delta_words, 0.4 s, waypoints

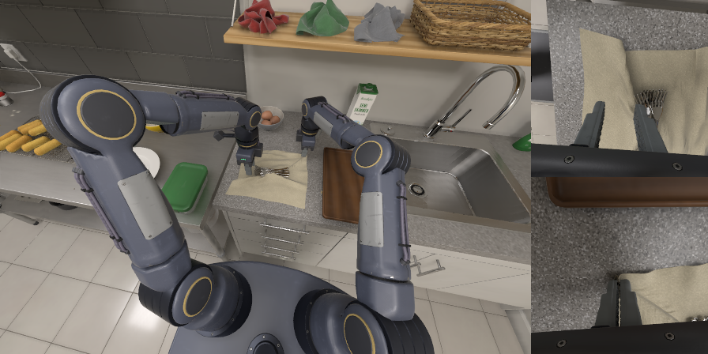R 167 612 575, 0 100 0, -11 0 -99, 2. L -54 534 433, 0 100 0, 19 0 98, 33. Base. Head 11 54. Camera 636, 0 81 59, 100 0 0

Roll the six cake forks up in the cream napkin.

R right 0 open 3 L right 30 down 30 near 26 tipaway 0 close 5 B500500500
